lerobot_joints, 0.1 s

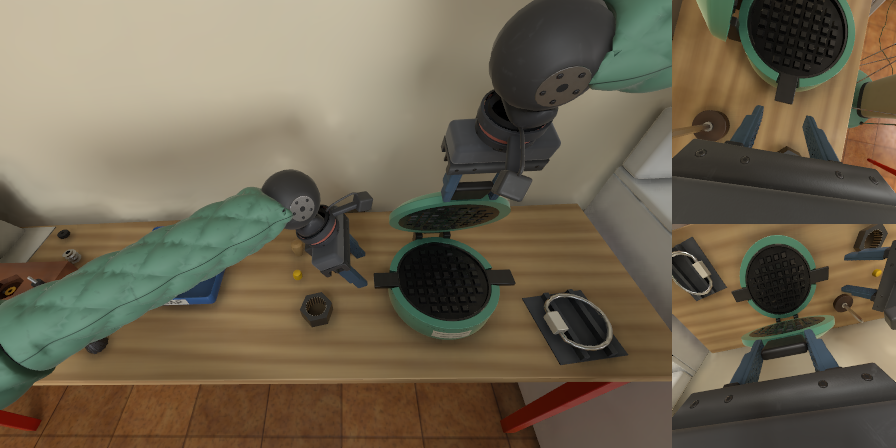R joints 133 20 -101 113 115 -80 89, 577 105 288, 24 0 -97, 0 100 0, 56. L joints 120 73 -111 129 118 -68 142, 570 271 112, 1 -47 -88, -100 -1 0, 56. Torso joints 453. Camera 243 274 601, 67 6 -74, 1 -100 -7
{"right_j1.pos": 133.3, "right_j2.pos": 19.8, "right_j3.pos": -100.7, "right_j4.pos": 113.2, "right_j5.pos": 115.0, "right_j6.pos": -79.5, "right_j7.pos": 88.7, "right_grip.pos": 51, "left_j1.pos": 119.7, "left_j2.pos": 73.1, "left_j3.pos": -110.7, "left_j4.pos": 129.0, "left_j5.pos": 117.8, "left_j6.pos": -68.1, "left_j7.pos": 141.8, "left_grip.pos": 51, "t1.pos": 453.0}

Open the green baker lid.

{"right_j1.pos": 132.0, "right_j2.pos": 19.1, "right_j3.pos": -101.8, "right_j4.pos": 106.7, "right_j5.pos": 113.6, "right_j6.pos": -80.8, "right_j7.pos": 83.5, "right_grip.pos": 47, "left_j1.pos": 119.1, "left_j2.pos": 72.6, "left_j3.pos": -111.0, "left_j4.pos": 129.3, "left_j5.pos": 117.1, "left_j6.pos": -67.2, "left_j7.pos": 142.1, "left_grip.pos": 51, "t1.pos": 454.2}
